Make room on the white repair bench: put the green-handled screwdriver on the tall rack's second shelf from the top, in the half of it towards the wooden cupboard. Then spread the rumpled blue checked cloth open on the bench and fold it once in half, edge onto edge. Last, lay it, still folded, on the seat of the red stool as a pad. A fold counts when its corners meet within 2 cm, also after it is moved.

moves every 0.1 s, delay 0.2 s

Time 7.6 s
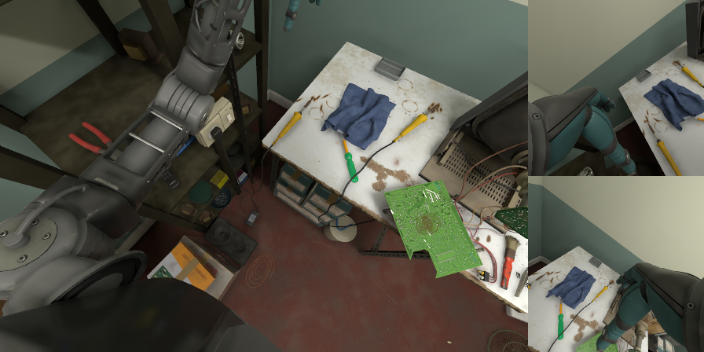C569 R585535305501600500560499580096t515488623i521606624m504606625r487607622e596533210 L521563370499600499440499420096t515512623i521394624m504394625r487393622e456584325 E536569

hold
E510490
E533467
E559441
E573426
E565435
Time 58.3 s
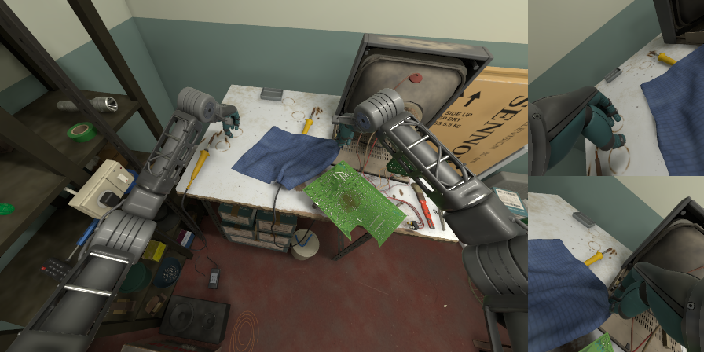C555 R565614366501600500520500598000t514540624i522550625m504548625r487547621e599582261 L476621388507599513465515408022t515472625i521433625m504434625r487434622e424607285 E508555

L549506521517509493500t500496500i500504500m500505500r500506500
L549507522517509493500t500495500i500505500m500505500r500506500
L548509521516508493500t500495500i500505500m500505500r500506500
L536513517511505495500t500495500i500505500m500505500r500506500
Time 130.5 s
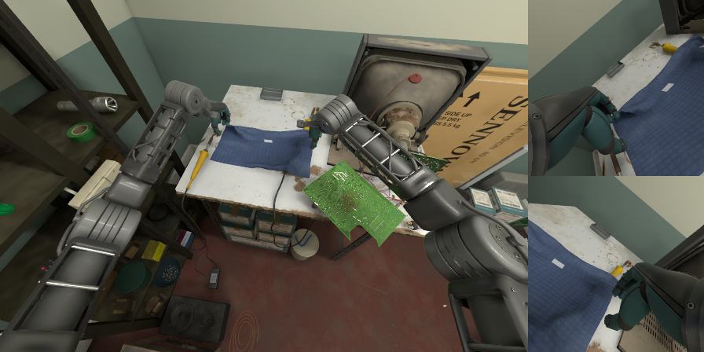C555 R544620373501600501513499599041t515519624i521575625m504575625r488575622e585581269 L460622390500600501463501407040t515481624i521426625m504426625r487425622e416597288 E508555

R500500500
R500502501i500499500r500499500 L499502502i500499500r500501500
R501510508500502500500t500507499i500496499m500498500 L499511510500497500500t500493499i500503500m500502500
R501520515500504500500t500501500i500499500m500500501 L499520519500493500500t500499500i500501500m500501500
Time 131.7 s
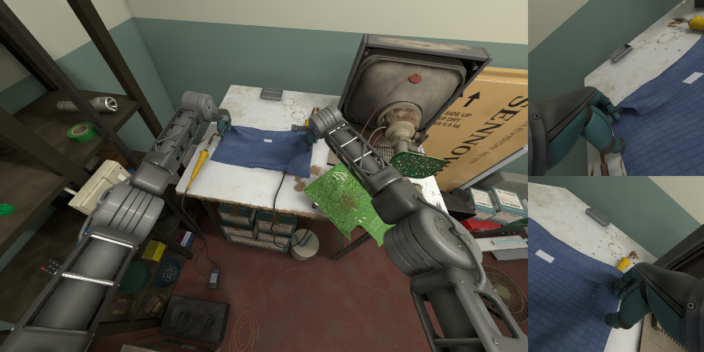C555 R545636383500600500521500598037t515521625i521573625m504574625r488574622e569585273 L460638402500600500476500403038t515480625i521427626m504427625r487426622e432590292 E508555

R500507501 L500506501
hold
hold
Li500499499
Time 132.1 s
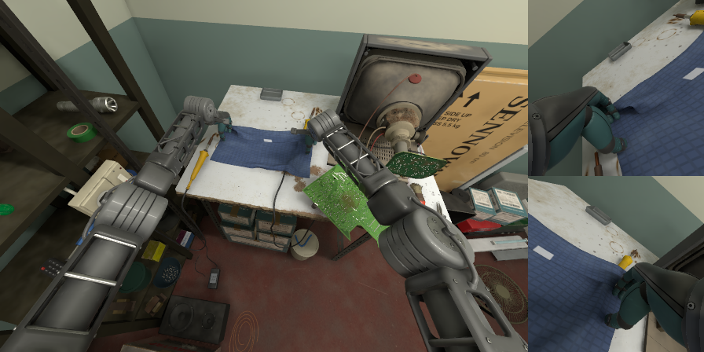C555 R545638384500600500521500598038t515520625i521573625m504573625r488574622e568586273 L460640403500600500476500403038t515480625i521427626m504427625r487426622e433590292 E508555

Rt500500499
Ri500501500
Rt500501499
Lt501499499
hold
Rt500500501
L500501500
Lt500495500i500502500m500501500r500505500
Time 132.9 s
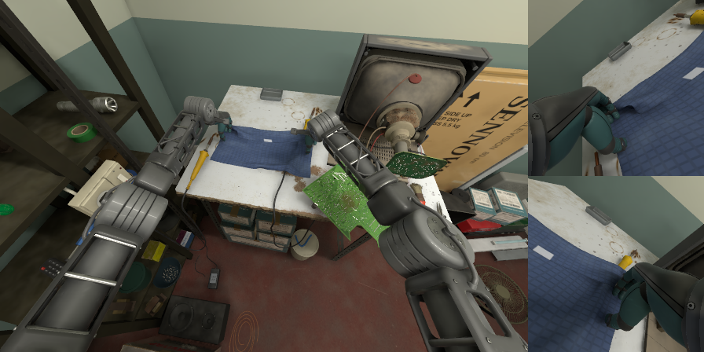C555 R545638384500600501521499598037t515521624i521573625m504573625r488574622e568586272 L460640403500600500476500403037t515479624i521426625m504427625r487426622e433590291 E508555

Rm500502501 L500502500t500489499i500505500m500503500
L500503500t501484497i500508499m500504499
Rt500499500 Lt501489498m500504499r500503500
Lt500497500m500503500r500504500
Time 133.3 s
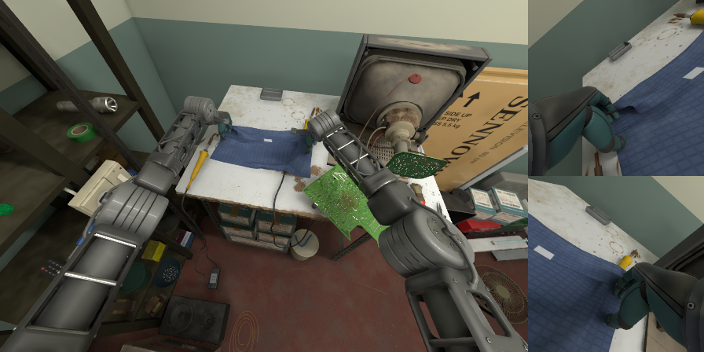C555 R545638384500600500521500598038t515521625i521573625m504573625r488574622e568586272 L460640403500600500476500403024t516470623i521431625m504430624r487430622e434589292 E508555

Rt500501500i500499500m500500501r500499500 Lt499503501i500501500r500505500
Rt500505500i500496500m500495500r500495500 Lt500491498i500507499m500505500
Lt502475490i499516496m500509498r500503500
Rt500505500i500496500m500495500r500495500 Lt504466482i499521492m500512496r500502500
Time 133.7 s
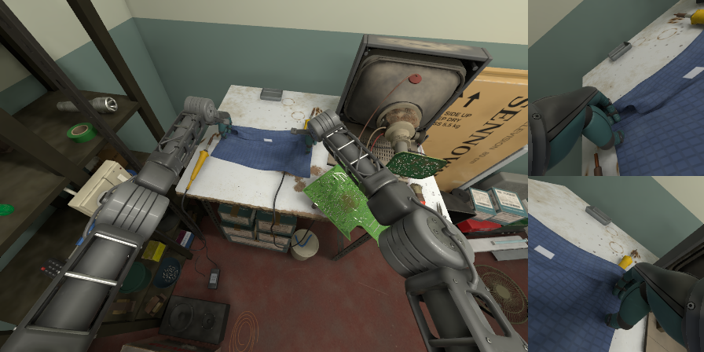C555 R545638384500600501521499598036t515521625i521572625m504572625r488573622e568586272 L460640403500600500476500403016t516465622i521435624m504434624r487435622e434589292 E508555

Rt500505500i500496500m500495500r500495500 Lt504473485i499518493m500511497r500504500
Rt500505500i500496500m500495500r500495500 Lt504474485i499519493m500509498r500504500
Rt500505500i500496500m500495500r500495500 Li499520492r500504500
Rt500505500i500496500m500495500r500495500 L500501499t505473483i500522491m501509497r500504500
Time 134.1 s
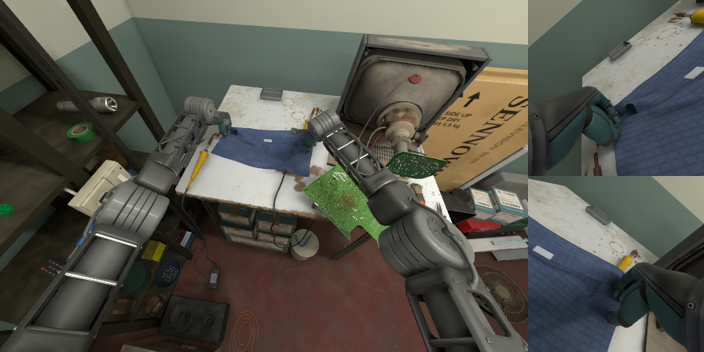C555 R545638384500600500521500598025t515527625i521567625m504565625r488566622e568586273 L460641403500600500476500403000t516455620i520440623m504443623r487439622e434589292 E508555

Rt500505500i500496500m500495500r500495500 Lt505471483i501523491m501509497r500504500
R500503499t500506500i500496500m500495500r500495500 Lm501509496
Rt500506500i500496500m500495500r500495500 Lt505470482i501524490m500510496r500503499
Rt500506499i500496500m500495500r500495500 Lt505471482m500511495r500503500
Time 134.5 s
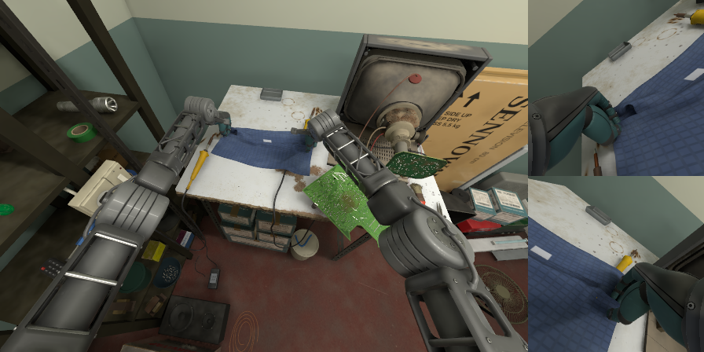C555 R545638384500600500521500598014t515531625i521562625m504560625r488560622e568585273 L460640403500600500476500403000t516452619i526443624m504444623r487444622e434589292 E508555

Rt500506499i500496500m500495500r500495500 Li494521490r500503500
Rt500506500i500495500m500495500r500495500 Lt507472482i498523489m502512495
Ri500495500m500495500r500495500 Li499524489
Rt500505500i500495500m500495500r500495500 Lm502513494
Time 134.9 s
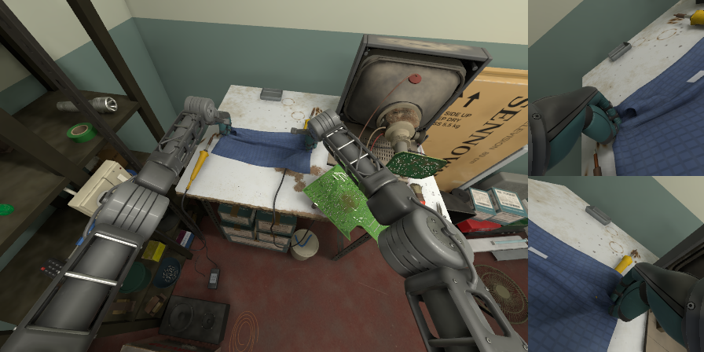C555 R545638384500600500521500598002t515537625i521557626m504553626r488553622e568585273 L460640403500600500476500403000t514452619i522443625m504443624r487447622e434589292 E508555

Rt500508500i500494500m500494500r500495500 Lt506471482r500501500
Rt500505499i500493499r500496500
Rt500504498i500492498 Li497524488
Rt501519494i499488496m501493497 Lm500514494
